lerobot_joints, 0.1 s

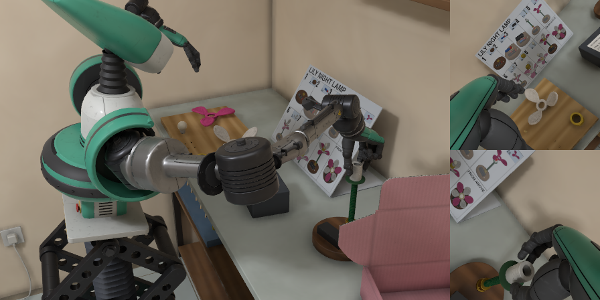R joints 127 60 -115 100 93 -54 18, 573 -239 1020, -1 -2 -100, 93 38 -1, 33, tips 15 23 124, 24 71 125, 6 71 125, -10 40 66, -21 40 59. L joints 2 68 64 140 103 -109 23, 283 320 1137, -1 -1 -100, -96 29 0, 96, tips 15 12 123, 21 -106 124, 4 -106 125, -13 -107 122, -28 -104 102. Torso joints 232. Base. Camera -59 -1135 1649, 28 84 -47, 94 -34 -4
{"right_j1.pos": 126.8, "right_j2.pos": 60.2, "right_j3.pos": -114.9, "right_j4.pos": 100.0, "right_j5.pos": 92.7, "right_j6.pos": -53.5, "right_j7.pos": 17.8, "right_grip.pos": 35, "right_thumb_x.pos": 15.1, "right_thumb_y.pos": 22.6, "right_thumb_z.pos": 124.2, "right_index_x.pos": 23.6, "right_index_y.pos": 71.0, "right_index_z.pos": 124.9, "right_middle_x.pos": 5.8, "right_middle_y.pos": 71.1, "right_middle_z.pos": 125.3, "right_ring_x.pos": -9.6, "right_ring_y.pos": 40.2, "right_ring_z.pos": 65.7, "right_little_x.pos": -21.1, "right_little_y.pos": 39.7, "right_little_z.pos": 58.8, "left_j1.pos": 1.5, "left_j2.pos": 68.2, "left_j3.pos": 63.6, "left_j4.pos": 139.6, "left_j5.pos": 103.4, "left_j6.pos": -108.9, "left_j7.pos": 22.9, "left_grip.pos": 100, "left_thumb_x.pos": 15.1, "left_thumb_y.pos": 12.0, "left_thumb_z.pos": 123.1, "left_index_x.pos": 21.1, "left_index_y.pos": -105.7, "left_index_z.pos": 124.2, "left_middle_x.pos": 4.0, "left_middle_y.pos": -106.2, "left_middle_z.pos": 125.3, "left_ring_x.pos": -12.5, "left_ring_y.pos": -106.9, "left_ring_z.pos": 121.5, "left_little_x.pos": -28.1, "left_little_y.pos": -104.4, "left_little_z.pos": 102.2, "t1.pos": 232.0, "forward.pos": 0.0, "left.pos": 0.0, "turn_left.pos": 0.0}

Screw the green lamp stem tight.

{"right_j1.pos": 117.2, "right_j2.pos": 59.7, "right_j3.pos": -104.9, "right_j4.pos": 90.0, "right_j5.pos": 111.9, "right_j6.pos": -57.3, "right_j7.pos": -21.0, "right_grip.pos": 35, "right_thumb_x.pos": 15.2, "right_thumb_y.pos": 22.6, "right_thumb_z.pos": 124.2, "right_index_x.pos": 23.6, "right_index_y.pos": 71.1, "right_index_z.pos": 124.8, "right_middle_x.pos": 5.8, "right_middle_y.pos": 71.2, "right_middle_z.pos": 125.3, "right_ring_x.pos": -9.6, "right_ring_y.pos": 40.2, "right_ring_z.pos": 65.8, "right_little_x.pos": -21.2, "right_little_y.pos": 38.7, "right_little_z.pos": 59.6, "left_j1.pos": 1.7, "left_j2.pos": 68.1, "left_j3.pos": 63.4, "left_j4.pos": 139.6, "left_j5.pos": 103.3, "left_j6.pos": -109.0, "left_j7.pos": 22.9, "left_grip.pos": 100, "left_thumb_x.pos": 15.1, "left_thumb_y.pos": 12.0, "left_thumb_z.pos": 123.1, "left_index_x.pos": 21.1, "left_index_y.pos": -105.7, "left_index_z.pos": 124.2, "left_middle_x.pos": 4.0, "left_middle_y.pos": -106.2, "left_middle_z.pos": 125.3, "left_ring_x.pos": -12.5, "left_ring_y.pos": -106.9, "left_ring_z.pos": 121.5, "left_little_x.pos": -28.1, "left_little_y.pos": -104.4, "left_little_z.pos": 102.2, "t1.pos": 232.5, "forward.pos": 0.0, "left.pos": 0.0, "turn_left.pos": 0.0}
